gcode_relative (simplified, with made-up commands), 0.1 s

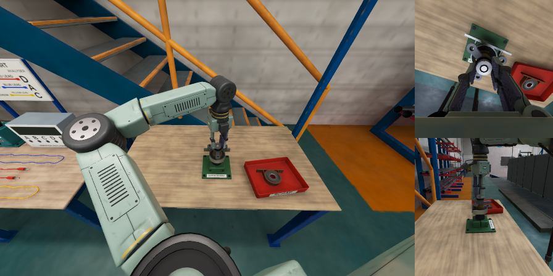R 624 -216 173, 0 0 -100, 1 -100 0, 31. Base. Camera 234 -28 602, 69 -25 -68, -34 -94 0

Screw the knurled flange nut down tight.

G91 G1 X0.0 Y0.0 Z0.0 A-0.2 B-0.3 C-13.1 S21.7
